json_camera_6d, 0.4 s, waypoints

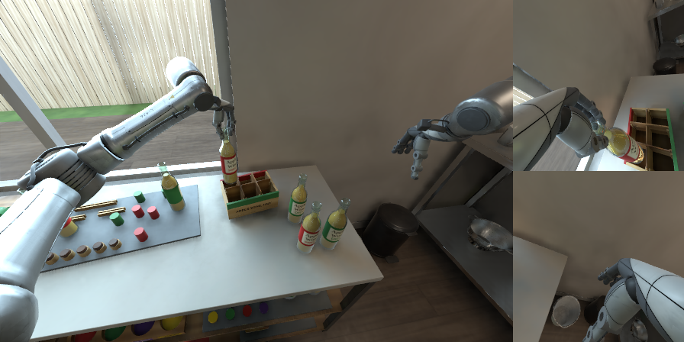R 439 -29 579, 0 76 65, 22 -63 75, 104, tips 9 -10 133, 25 112 135, 7 113 135, -11 113 131. L -109 -133 688, 0 76 65, -51 56 -66, 19, tips 16 -32 134, 25 -67 136, 7 -67 135, -11 -46 60. Base. Camera 1487, 0 -76 -65
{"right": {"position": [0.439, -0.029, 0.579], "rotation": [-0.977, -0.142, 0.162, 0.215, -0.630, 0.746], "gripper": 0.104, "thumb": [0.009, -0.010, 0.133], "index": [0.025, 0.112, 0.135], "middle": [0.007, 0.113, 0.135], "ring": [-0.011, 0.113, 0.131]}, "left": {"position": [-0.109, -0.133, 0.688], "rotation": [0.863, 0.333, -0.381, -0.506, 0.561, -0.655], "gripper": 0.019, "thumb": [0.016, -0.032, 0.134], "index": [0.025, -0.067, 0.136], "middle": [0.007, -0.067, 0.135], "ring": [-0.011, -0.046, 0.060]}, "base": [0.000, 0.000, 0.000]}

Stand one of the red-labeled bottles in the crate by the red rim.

{"right": {"position": [0.439, -0.029, 0.579], "rotation": [-0.977, -0.142, 0.162, 0.215, -0.631, 0.746], "gripper": 0.104, "thumb": [0.009, -0.010, 0.133], "index": [0.025, 0.112, 0.135], "middle": [0.007, 0.113, 0.135], "ring": [-0.011, 0.113, 0.131]}, "left": {"position": [-0.108, -0.097, 0.719], "rotation": [0.863, 0.327, -0.385, -0.506, 0.563, -0.654], "gripper": 0.004, "thumb": [0.018, -0.064, 0.121], "index": [0.023, -0.048, 0.129], "middle": [0.006, -0.052, 0.128], "ring": [-0.011, -0.046, 0.060]}, "base": [0.000, 0.000, 0.000]}
